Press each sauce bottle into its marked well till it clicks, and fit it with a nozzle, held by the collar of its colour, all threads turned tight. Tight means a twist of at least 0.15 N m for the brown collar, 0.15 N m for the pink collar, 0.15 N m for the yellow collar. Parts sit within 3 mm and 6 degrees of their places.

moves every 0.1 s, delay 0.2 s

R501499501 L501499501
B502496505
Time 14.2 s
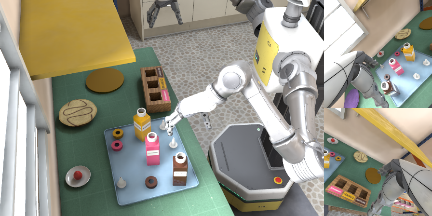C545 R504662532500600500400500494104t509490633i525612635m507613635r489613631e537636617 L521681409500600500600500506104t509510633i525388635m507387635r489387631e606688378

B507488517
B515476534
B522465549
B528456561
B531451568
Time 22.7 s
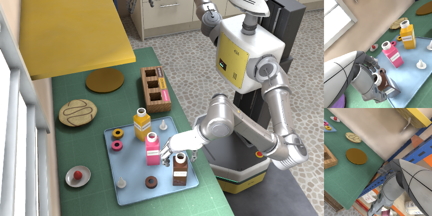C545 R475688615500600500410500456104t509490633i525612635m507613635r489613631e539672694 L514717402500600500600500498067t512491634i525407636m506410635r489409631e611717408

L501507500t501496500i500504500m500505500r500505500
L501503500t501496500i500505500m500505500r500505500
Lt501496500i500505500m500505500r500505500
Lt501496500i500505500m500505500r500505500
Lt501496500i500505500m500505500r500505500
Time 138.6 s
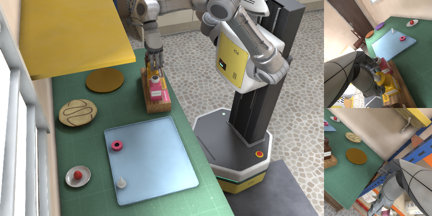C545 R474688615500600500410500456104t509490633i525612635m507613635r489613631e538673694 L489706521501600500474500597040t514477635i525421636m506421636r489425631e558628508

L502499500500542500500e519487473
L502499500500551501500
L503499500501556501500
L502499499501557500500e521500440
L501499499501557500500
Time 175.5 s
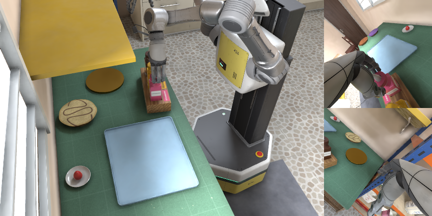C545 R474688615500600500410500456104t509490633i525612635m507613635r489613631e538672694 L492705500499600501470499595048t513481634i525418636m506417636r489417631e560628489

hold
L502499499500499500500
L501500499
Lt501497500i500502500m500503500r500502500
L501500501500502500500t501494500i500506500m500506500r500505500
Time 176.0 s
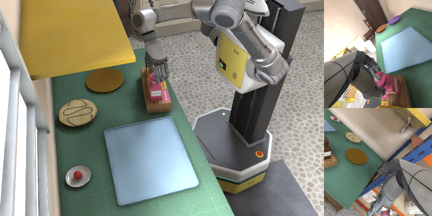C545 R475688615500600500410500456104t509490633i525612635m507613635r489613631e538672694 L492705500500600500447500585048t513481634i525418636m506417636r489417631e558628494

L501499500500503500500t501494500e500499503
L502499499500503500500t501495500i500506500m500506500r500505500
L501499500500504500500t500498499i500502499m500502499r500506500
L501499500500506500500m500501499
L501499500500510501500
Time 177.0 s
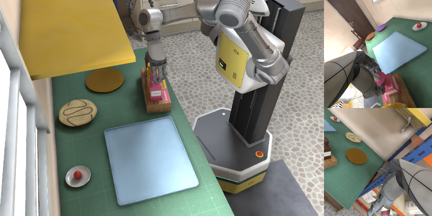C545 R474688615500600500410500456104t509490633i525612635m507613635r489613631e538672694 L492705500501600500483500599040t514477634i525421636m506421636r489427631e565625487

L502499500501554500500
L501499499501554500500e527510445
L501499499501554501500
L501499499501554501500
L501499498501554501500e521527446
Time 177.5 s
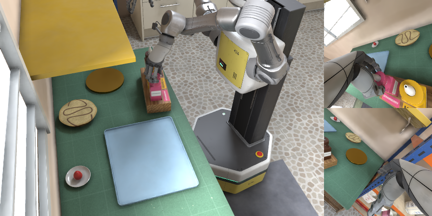C545 R474688615500600500410500456104t509490633i525612635m507613635r489613631e538673694 L492705500501600500572500570039t514477634i525422636m506421636r489427631e579627461

L501499498501553500500
L501499499501553500500
L501499499502553500500
L501499499502552500500e493541467
L501499499502551500500
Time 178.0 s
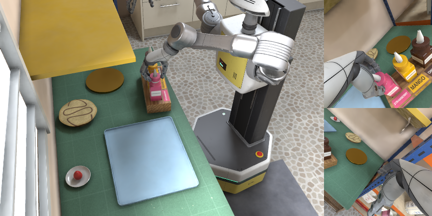C545 R474688615500600500410500456104t509490633i525612635m507613635r489613631e539672694 L493705500500600498598499479039t514478634i525422636m506422636r489427631e586641438

L501500499501551499500
L501500499501552499500
L501500499502553499500
L501500499502548499500e458532507
L501501499501539498500
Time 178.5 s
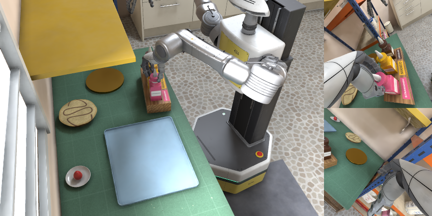C545 R474688615500600500410500456104t509490633i525612635m507613635r489613631e539672694 L493705500499600499541499409039t514478634i525422636m506422636r489427631e572663430

L501500500500524498500
L501500500500510498500
hold
hold
hold
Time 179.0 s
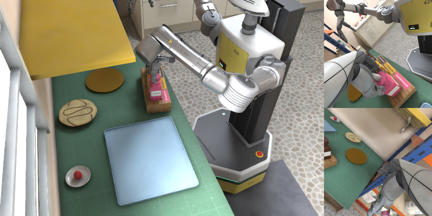C545 R474688615500600500410500456104t509490633i525612635m507613635r489613631e539672694 L492705500499600500495500400039t514478634i525422636m506422635r489427631e562669434

hold
L502500500500499500500t500498500
L502500500500497500500t500499500i500501500m500501500
L502500500500493500500t500501500i500499500m500499500r500499500
L502499500500486500500
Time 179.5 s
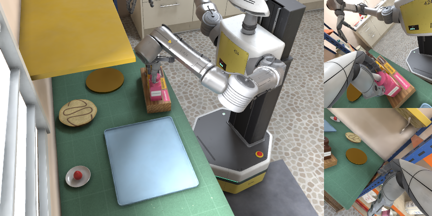C545 R474688615500600500410500456104t509490633i525612635m507613635r489613631e539672694 L492705500500600500497500400040t514478634i525422636m506422635r489427631e563669433

L502499500500471500500t500501500i500498500m500498500r500498500e525484492
L502499500500456500500t500501500i500498500m500498500r500498500
L503498500500449501500t500502500i500497500m500497500r500497500
L502498500501448501500i500497500m500497500r500497500e538462504
L501498500501449501500t500501500r500494500
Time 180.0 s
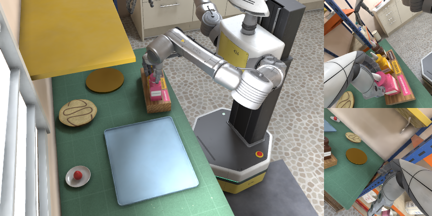C545 R475688615500600500410500456104t509490633i525612635m507613635r489613631e539673694 L493706500501600499552499415044t514480634i525419636m506419635r489424631e576659430

L501499500500448501500r500494500
L501499500499448501500
L501499500499448501500
L501499500499448501500e491471534
L501499500499448501500
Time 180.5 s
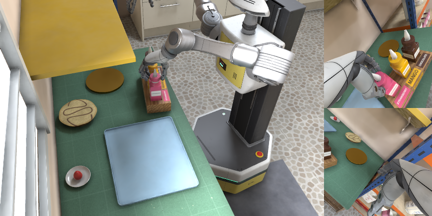C545 R474688615500600500410500456104t509490633i525612635m507613635r489613631e538673694 L493705500502600501600498492047t513481634i525417636m506417635r489417631e585640440

L501499500499448501500e479472547
L501499500499448501500
L501499500498448500500e473478556
L501499500498447500500
L501499500499447500500
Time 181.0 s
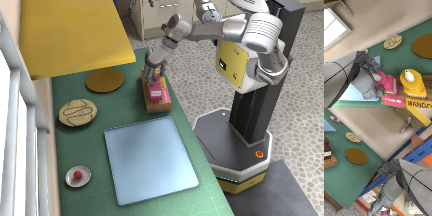C545 R474688615500600500410500456104t509490633i525612635m507613635r489613631e538672694 L493706500500600501566499575047t513481634i525417636m506417635r489417631e576627464

L501499500499448499500e470499552
L501499500499448499500
L501499500499449499500
L501500499499456499500
L501500499499465499500
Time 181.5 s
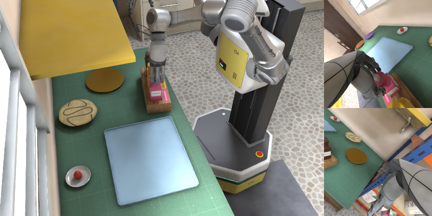C545 R474688615500600500410500456104t509490633i525612635m507613635r489613631e538673694 L492705500499600501478499598047t513481634i525417636m506417635r489417631e563626487

L502499499500480499500
L502499500
hold
hold
L501499500500501500500t500498500i500502500m500502500r500502500
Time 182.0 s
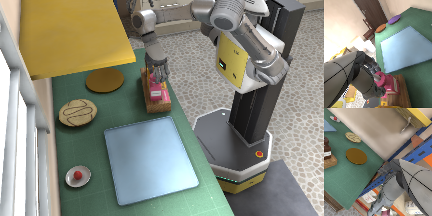C545 R475688615500600500410500456104t509490633i525612635m507613635r489613631e538673694 L492706500500600500448500585047t513481634i525417636m506417635r489417631e558629492

L501499500500502500500t501495500i500506500m500505500r500505500
L502499500500503500500m500505500
L502499499500504500500t501496501i500506500m500505500r500505500
L502500500500506500500t500501500i500502499m500501499r500505500
L501500500500510501500t500498499r500505500e504497500
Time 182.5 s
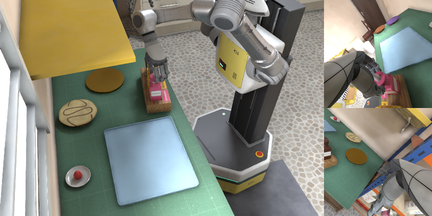C545 R474688615500600500410500456104t509490633i525612635m507613635r489613631e538673694 L492705500500600500451500587039t514477634i525422636m506422636r489423631e558629492

L501499501500519501500t500498499
L502499501500529500500
L502499500500541500500i499502500m500501500
L502499500500549501500
L502499500500553501500e527497457
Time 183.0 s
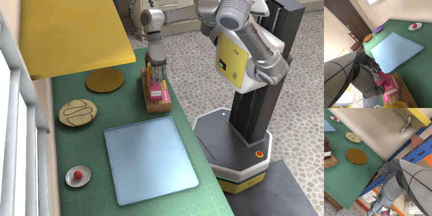C545 R474688615500600500410500456104t509490633i525612635m507613635r489613631e538673694 L492706500501600500492500600040t514477634i525421635m506421635r489427631e564626485

L502499500501554500500
L502499499501554500500e527510446
L501499499501554501500
L501499499501554501500
L501499499501553500500e522528448
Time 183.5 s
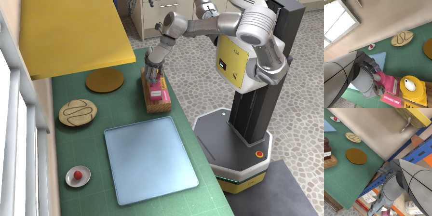C545 R474688615500600500410500456104t509490633i525612635m507613635r489613631e538672694 L492706500501600499578500562040t514477634i525421635m506421635r489428631e578629459

L501499499501553500500
L501499499502553500500e514529462
L501499499502553500500
L501499499502552501500e494539469
L501500499502551500500
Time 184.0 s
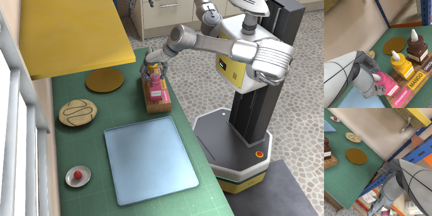C545 R474688615500600500410500456104t509490633i525612635m507613635r489613631e539673694 L493706500501600499595499470040t514477634i524422635m506421635r489428631e586643437

L501500498501551499500
L501500499501552499500
L501501499501553499500
L501501499501548498500
L501500499501539498500e463521513
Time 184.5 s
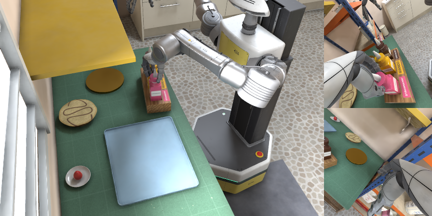C545 R474688615500600500410500456104t509490633i525612635m507613635r489613631e539672694 L493706500498600499532499405040t514478634i524422635m506421635r489428631e572664430

L501500500501524498500i500502500
L502500500
L502500500500502499500
hold
hold
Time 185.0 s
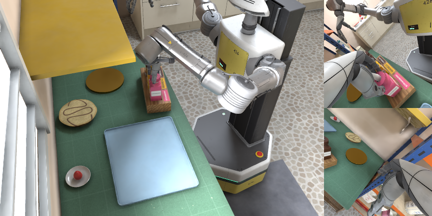C545 R474688615500600500410500456104t509490633i525612635m507613635r489613631e539672694 L493706500500600500494500400040t514478634i525422635m506422635r489428631e562670433

L502500500500499500500t500499500i500501500
L502500499500497500500t500501500i500499500m500499500
L502499499500493500500r500499500
L502499500500488500500t500501500i500498500r500498500
L502499500500474500500t500501500m500499500e522487492
L502499500500459500500t500502500i500498500m500498500r500498500
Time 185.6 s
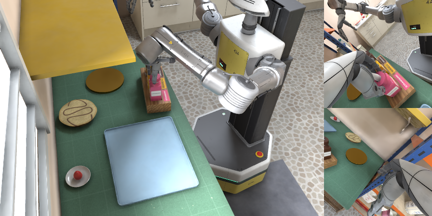C545 R474688615500600500410500456104t509490633i525612635m507613635r489613631e539672694 L493706500500600500502500400042t514479634i525421636m506421635r489427631e564669432

L503498500500451501500i500497500m500497500r500497500e540468495
L502498501500448501500t500501500i500498500r500494500
L501498501500448501500r500492500
L500499500500448501500
L501499499500448501500r500497500e513465522
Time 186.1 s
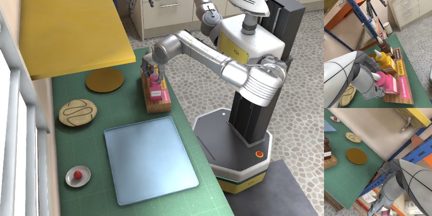C545 R475688615500600500410500456104t509490633i525612635m507613635r489613631e539672694 L493706500501600499571499430047t513481634i525418636m506418635r489421631e582652432

L501499500500448501500
L501498500500448502500
L501499500499448501500e484472537
L501499500499448501500
L501499500499448500500e475473551
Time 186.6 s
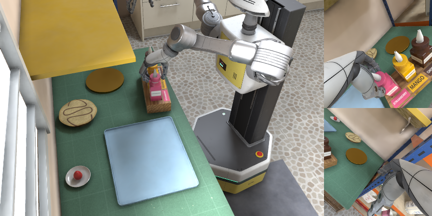C545 R474688615500600500410500456104t509490633i525612635m507613635r489613631e538673694 L493706500501600501599499516047t513481634i525418636m506418635r489417631e582637445

L501499500499448500500
L501499500498448500500
L501499500498448500500e471489556
L501499500499447499500
L501498500499447499500
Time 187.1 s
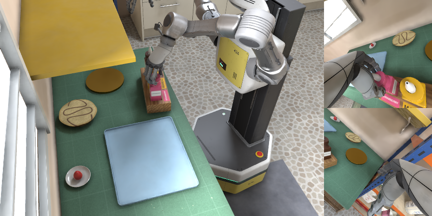C545 R474688615500600500410500456104t509490633i525612635m507613635r489613631e538672694 L492706500500600501546499589047t513481634i525418636m506418635r489417631e570626471

L501499500499448499500
L501500500499455499500e475509534
L502500499499463499500e482505535
L502499499499477499500e490502528
hold
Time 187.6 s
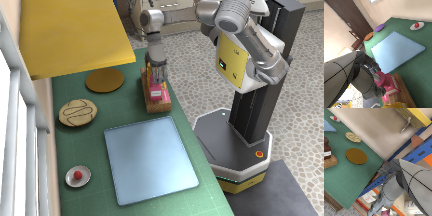C545 R474688615500600500410500456104t509490633i525612635m507613635r489613631e538672694 L492706500500600501460499592047t513481634i525418636m506418635r489417631e559628491

L502499500500499500500
hold
Lt500499500i500501500m500501500r500501500
L501499500500501500500t501496500i500505500m500504500r500505500
L501499500500502500500m500505500
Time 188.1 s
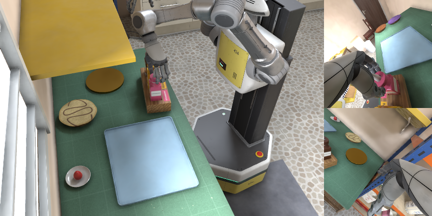C545 R474688615500600500410500456104t509490633i525612635m507613635r489613631e538672694 L492706500500600500448500585047t513481634i525418636m506418635r489417631e558628494

L501499499500503500500t501496500i500505500m500505500r500505500
L502499499500504500500t501496500i500501500m500505500r500505500
L502499500500506500500t500499500i500502500m501500500r500505500
L501499500500508500500m500499500
L501499500500517500500
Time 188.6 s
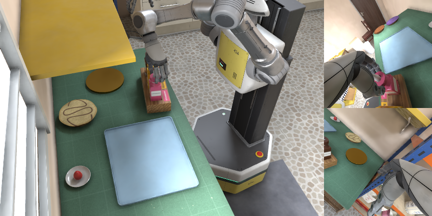C545 R474688615500600500410500456104t509490633i525612635m507613635r489613631e538672694 L492706500500600500452500588039t514478634i525422636m506423636r489424631e559628494

L502499501500527501500
L502499501500540501500
L502499500501550501500e526491467
L502499500501556500500i500502499
L502499500500557500500
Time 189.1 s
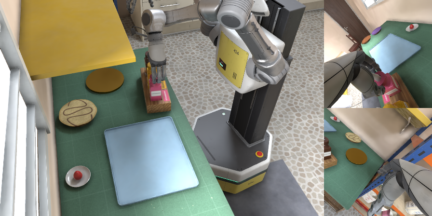C545 R474688615500600500410500456104t509490633i525612635m507613635r489613631e538672694 L492706500500600500499500600040t514478634i525421636m506421636r489427631e567624483

L502500499500557501500e529511442
L502499499501557501500
L501499499502558500500e527525439
L501499499502558500500
L501499499501556501500
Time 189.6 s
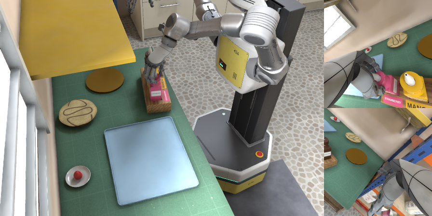C545 R474688615500600500410500456104t509490633i525612635m507613635r489613631e538673694 L493706500501600499585500552040t514478634i525421635m506421636r489427631e581630454

L501499499501555501500t500498500i500502500m500502500r500501500e511530461
L501499500501555501500e499541462
L501499500502554500500e483560459
L501500497502550500500i500502500e475562467
L501500497502543500500
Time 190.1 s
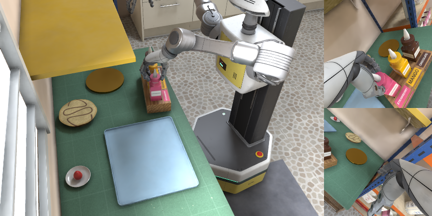C545 R475688615500600500410500456104t509490633i525612635m507613635r489613631e539673694 L493706501500600498589499455040t514478634i525423635m506422636r489428631e583651432

L501500499501529499500m500500499
L502500500501513499500
hold
hold
hold
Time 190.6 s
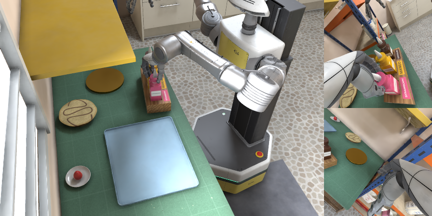C545 R474688615500600500410500456104t509490633i525612635m507613635r489613631e539672694 L493706500499600500554500416039t514478634i525423636m506422635r489428631e576663428

Lm500501500
hold
L502500499
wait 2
L501500499
L501500499500501500500t501494499i499504499m500502500
L501500499500503500500t501488498i499508499m500504500
L501500499500505500500t501483497i499510498m500505499
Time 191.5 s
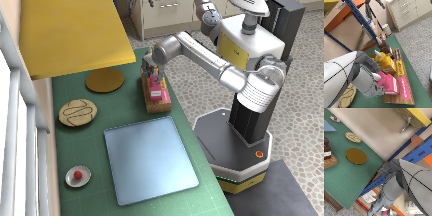C545 R474688615500600500410500456104t509490633i525612635m507613635r489613631e539672694 L493706500500600500554500416039t514477634i525423636m506422635r489428631e576663428

L501500499500506500500t501484497i499510498
L501500499500507500500t501483496i499512497m500506498r500502500
L501500500500508500500t501483496m500507498
L501500500500508500500t501483496
L501500500500507500500t501483496
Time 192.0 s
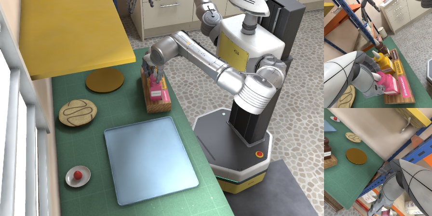C545 R474688615500600500410500456104t509490633i525612635m507613635r489613631e539672694 L493706500500600500544500410036t514476634i525423635m506423635r489429631e573666428

L501500499500506500500t501483496m500506499
L501500499500506500500t501483496
L501500499500506500500t501483496
L501500499500506500500t501483496
L501500499500506500500t501483496e495501503
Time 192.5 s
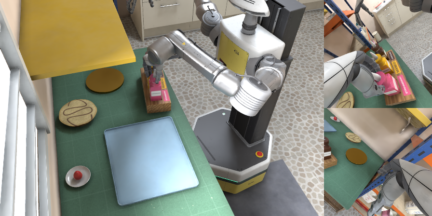C545 R474688615500600500410500456104t509490633i525612635m507613635r489613631e539672694 L493706500500600501533500406036t514476634i525424635m506423635r489430631e571668428

L501500500500506500500t501483496
L501500500500506500500t501483496
L501500499500507500500t501483496
L501500499500507500500t501483496
L501500500500506500500t501483496
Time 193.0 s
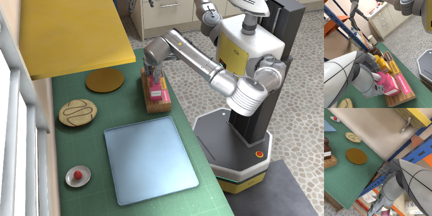C545 R474688615500600500410500456104t509490633i525612635m507613635r489613631e538673694 L493706500500600501522501402036t514476634i525424635m506423635r489430631e568669429

Lt501483496
Lt501483496
Lt501483496
Lt501483496
Lt501487498i499508499m500504499
Lt500495500i500503500m500501500
L501500499500498500500t500501500i500499500m500499500
L501500499499497500500r500499500
L502500499500495500500i500499500m500499500r500498500
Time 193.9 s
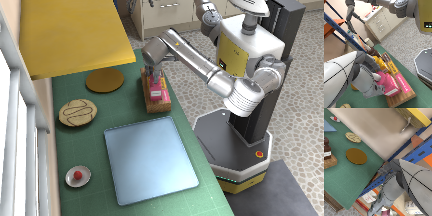C545 R474688615500600500410500456104t509490633i525612635m507613635r489613631e538673694 L493706500500600501517501401038t514477634i525423636m506423636r489430631e567670430

L502499499500489500500t500501500i500499500m500499500
L502499500500481501500t500503500i500497500m500497500r500496500
L502499500499466501500t499504500i500496500m500496500r500496500e526476497
L502498500500452500500t500502500
L502497501500445501500r500495500
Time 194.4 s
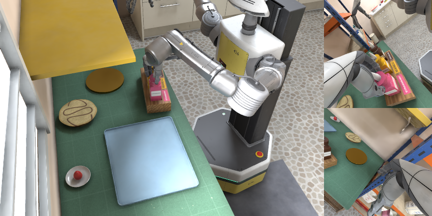C545 R474688615500600500410500456104t509490633i525612635m507613635r489613631e539673694 L492707500500600500539500408043t514480634i526420636m506420636r489426631e574665428

L501498501500445501500i499499500r500493500
L500498500500445501500i499500500e510466519
L500499499500443501500r500496500
L501499500500442501500
L501499500499442501500e479469541
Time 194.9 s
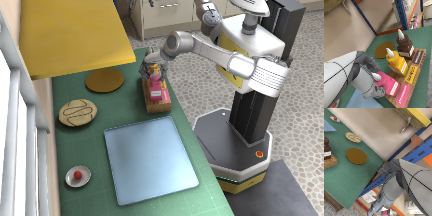C545 R474688615500600500410500456104t509490633i525612635m507613635r489613631e538672694 L492706500502600500598499481047t513481634i525418636m506417636r489418631e583647436

L501498500498442501500
L501498501498442500500e471471555
L502499501499442500500
L501499500498443500500
L501499499498450499500e473491550
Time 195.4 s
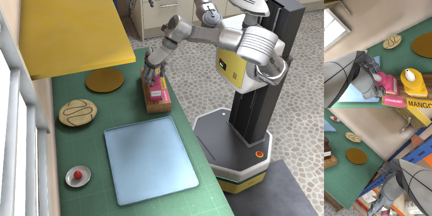C545 R474688615500600500410500456104t509490633i525612635m507613635r489613631e538672694 L492706500500600502566499575047t513481634i525418636m506417636r489417631e571633460

L501499500499460499500
L502498500499476500500
hold
hold
hold
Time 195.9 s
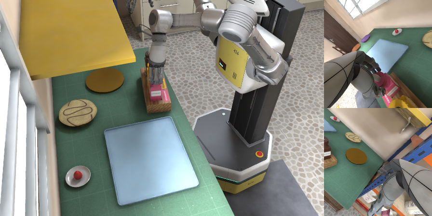C545 R474688615500600500410500456104t509490633i525612635m507613635r489613631e538672694 L492706500499600500502500600047t513481634i525418636m506417636r489417631e563630475

L501500500500501499500t500498500i500502500m500502500r500501500
L501500501500502500500t501495500i500506500m500506500r500505500
L501500500500503500500
L502499500500504500500t501496500i500506500m500506500r500505500
L502499500500506500500t500499500i500502500m500501500r500506500
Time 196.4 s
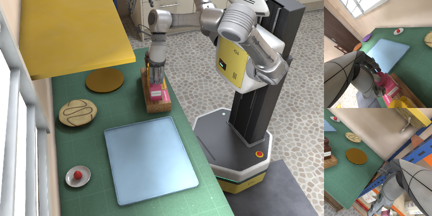C545 R474688615500600500410500456104t509490633i525612635m507613635r489613631e538672694 L492706500500600500504500600041t514478634i525421636m506421636r489420631e563630475

L501499500500510500500t500498499i500502499r500506500
L501499500500519500500
L502499500500530500500t500498500m501501499
L502499500501541501500e520506463
L502499499501548501500
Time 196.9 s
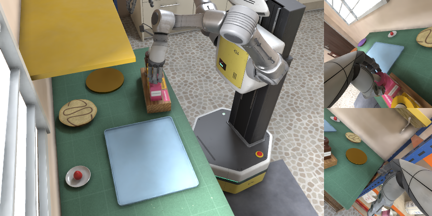C545 R474688615500600500410500456104t509490633i525612635m507613635r489613631e538673694 L492706500501600500527500596040t514478634i525422635m506422636r489428631e566631468

L502499499501552500500
L502499499501553500500e525525449
L501499499501553501500
L501499499501553501500
L501499499501553500500e517528466
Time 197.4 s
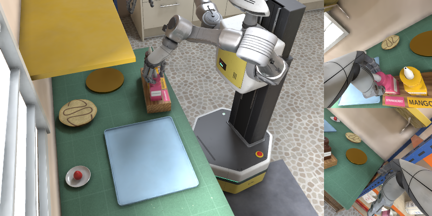C545 R474688615500600500410500456104t509490633i525612635m507613635r489613631e539672694 L492706500501600499592499540039t514478634i525422635m507422635r489428631e578641443

L501499499501553500500i500501500
L501499500502553500500
L501500499502552500500
L501500499502545500500
L501500499502536500500t501497500i500502500r500501500e481525494
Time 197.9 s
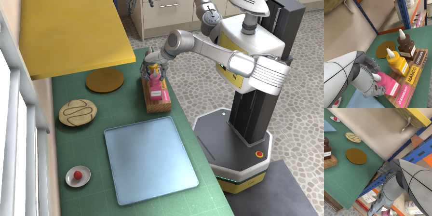C545 R474688615500600500410500456104t509490633i525612635m507613635r489613631e539672694 L492706500500600499585499447040t514478634i525422635m507422635r489428631e581655430

L502500500501521500500
hold
hold
hold
L501499500500501499500t501495499i500504499m499502500
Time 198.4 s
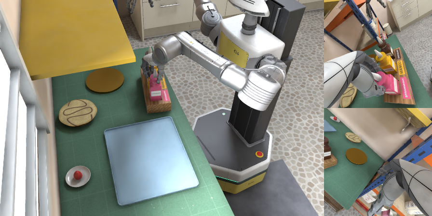C545 R474688615500600500410500456104t509490633i525612635m507613635r489613631e539672694 L492706500499600500555500417039t514478634i525422636m507422635r489429631e577662428

L502499500500503499500t502490498i499507499m499503499
L502500500500505500500t502484496i499510498m500505499
L502499500500506500500t502482496i499510498m500505499
L502499500500507500500t502482496i499511498m500506499
L502499500500508500500t502482496r500501500
